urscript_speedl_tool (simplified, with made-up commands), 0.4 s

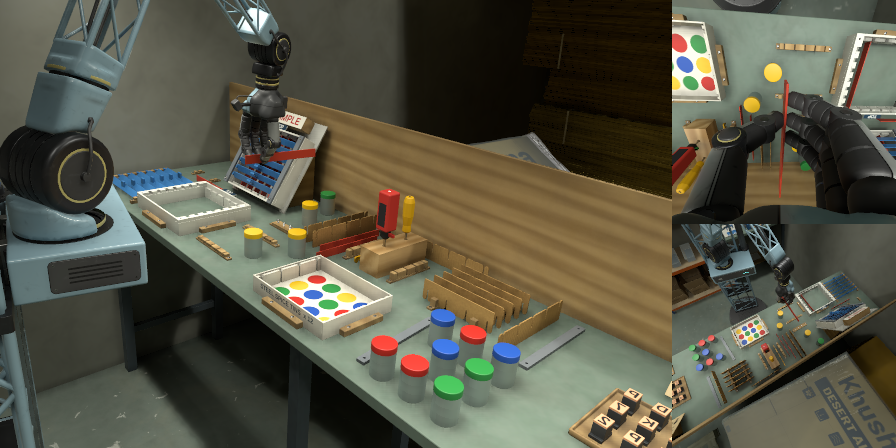R -175 388 1467, -6 100 4, -64 -7 76, 0, tips 0 -11 176, 30 11 178, 0 11 178, -30 11 177. Base. Camera 672, 2 37 93, 100 -6 0

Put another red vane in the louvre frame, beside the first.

speedl(in_tool([0.086, 0.285, 0.023, 0.00, 0.01, -0.02]), a=5)
rq_move(255)
set_thumb([0.000, 0.000, 0.000])
set_index([0.000, 0.000, 0.000])
set_middle([0.000, 0.000, 0.000])
set_ring([0.000, 0.000, 0.000])
set_base([0.000, 0.000, 0.000])
